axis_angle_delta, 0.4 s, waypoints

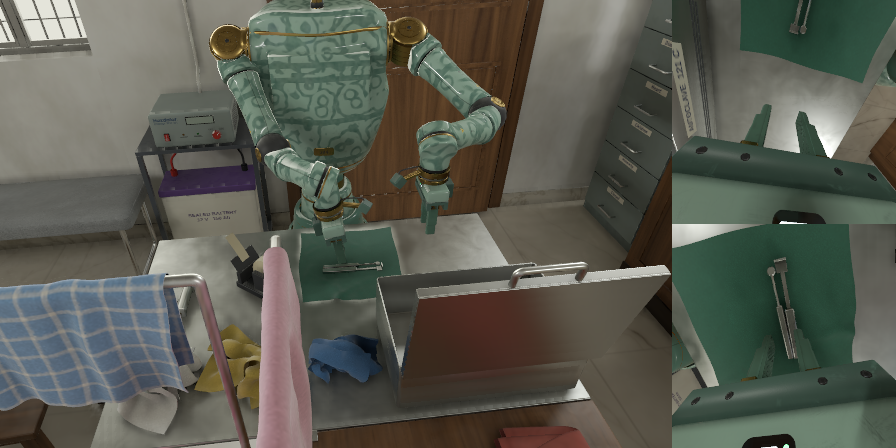R 518 36 47, 0 18 -98, 100 7 1, 28. L 512 242 124, 1 -1 -100, -100 -6 -1, 36. Base. Camera 1381 25 769, -81 0 -59, 3 100 -3

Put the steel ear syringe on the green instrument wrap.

right position: -1.8 -3.7 4.5; rotation: 0.01 0.03 -1.00 9.5; gripper: 4.2
left position: 0.0 0.0 0.0
